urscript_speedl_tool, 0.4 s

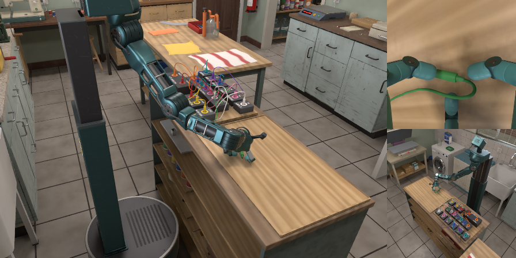R 220 817 1070, 22 89 40, -43 45 -78, 42, tips 0 -29 137, 26 15 137, -25 15 137. Base. Camera 1717, 1 54 84, 100 -1 0

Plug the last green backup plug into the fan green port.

speedl(in_tool([0.007, 0.005, 0.012, 0.00, 0.00, 0.00]), a=5)
rq_move(201)
set_thumb([0.000, 0.000, -0.003])
set_index([-0.003, -0.005, -0.002])
set_middle([0.004, -0.003, -0.002])
set_base([0.000, 0.000, 0.000])
